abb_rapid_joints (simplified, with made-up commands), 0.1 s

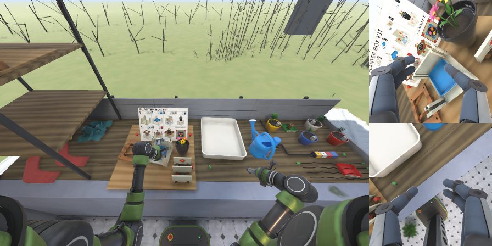R joints 48 -13 139 50 -106 91, 371 -390 255, 37 -18 -91, -55 -83 -6, 50, tips 0 -34 145, 12 33 146, -12 33 146. L joints -1 1 111 22 -98 13, 591 145 204, 79 -20 -58, -61 -35 -71, 58, tips 0 37 145, 12 -38 147, -12 -38 147. Torso joints 840. Base. Head 0 46. Camera 113 -1 928, 70 0 -72, 0 -100 0
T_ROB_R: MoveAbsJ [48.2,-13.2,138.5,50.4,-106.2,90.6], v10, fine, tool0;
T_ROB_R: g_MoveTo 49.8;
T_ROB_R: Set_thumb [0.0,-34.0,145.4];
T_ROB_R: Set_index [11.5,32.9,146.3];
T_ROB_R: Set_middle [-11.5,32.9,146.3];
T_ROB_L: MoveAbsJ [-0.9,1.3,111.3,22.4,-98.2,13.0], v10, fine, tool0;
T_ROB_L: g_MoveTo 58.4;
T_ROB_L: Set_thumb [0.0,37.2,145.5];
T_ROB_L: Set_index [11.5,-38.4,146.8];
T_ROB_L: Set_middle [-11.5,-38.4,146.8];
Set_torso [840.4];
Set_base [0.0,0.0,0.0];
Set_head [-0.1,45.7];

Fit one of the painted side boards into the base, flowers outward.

T_ROB_R: g_MoveTo 50.1;
T_ROB_R: Set_thumb [0.0,-34.2,145.1];
T_ROB_R: Set_index [11.5,33.3,146.3];
T_ROB_R: Set_middle [-11.5,33.3,146.3];
T_ROB_L: MoveAbsJ [-3.7,-2.0,114.2,12.7,-96.1,-10.8], v400, fine, tool0;
T_ROB_L: g_MoveTo 37.8;
T_ROB_L: Set_thumb [0.0,25.2,145.5];
T_ROB_L: Set_index [11.5,-26.4,146.8];
T_ROB_L: Set_middle [-11.5,-26.4,146.8];
Set_base [0.0,-0.2,0.0];
